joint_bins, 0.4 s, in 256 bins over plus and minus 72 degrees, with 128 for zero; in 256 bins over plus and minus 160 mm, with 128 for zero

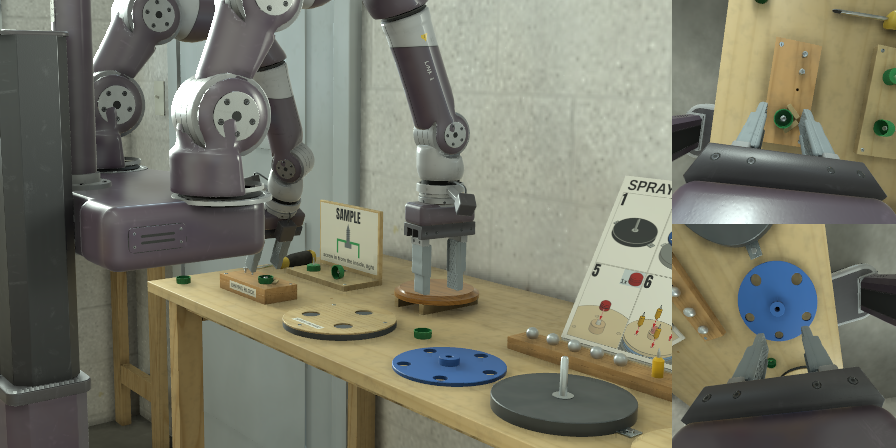R joints 8 20 38 100 0 22 -90, 399 -239 129, 1 0 -100, -99 14 -1, 48. L joints -3 28 51 84 -55 32 -36, 408 268 72, -2 43 -90, 100 0 -2, 46. Torso joints 823. Base. Camera -524 -1240 447, 58 80 -17, 81 -59 1

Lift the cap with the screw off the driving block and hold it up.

128 128 128 128 128 128 128 130 117 134 132 120 119 148 145 125 128 128 128 128
